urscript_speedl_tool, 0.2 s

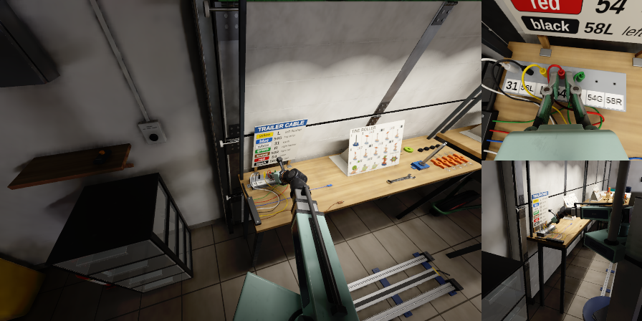R 184 740 621, -34 68 65, 90 4 43, 11. Base. Camera 807, 0 71 71, 100 0 0

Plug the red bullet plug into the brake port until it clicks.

speedl(in_tool([-0.014, 0.001, 0.012, 0.00, 0.00, 0.00]), a=5)
rq_move(254)
set_base([0.000, 0.000, 0.00])
